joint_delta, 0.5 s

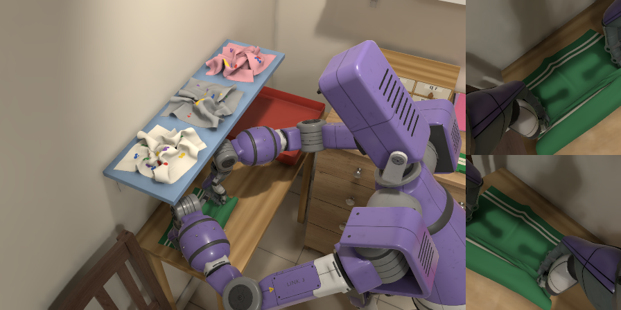R joints 95 8 -63 67 48 -91 50, 577 13 23, -43 1 -90, 90 0 -43, 0, tips 16 45 121, 21 57 125, 4 54 124, -12 52 122. L joints 91 36 -58 80 57 -88 35, 574 198 21, -44 0 -90, -90 0 44, 0, tips 15 -48 121, 20 -55 125, 4 -51 123, -12 -50 122. Torso joints 343. Base. Camera 117 732 1168, 34 -59 -73, -89 -46 -4

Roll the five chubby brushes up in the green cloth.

R504499500498495505499500t499493502i499500500m500504501r500507500 L511503486499504512504500t500509503i501499500m500493502r500492500 T499 B500500500
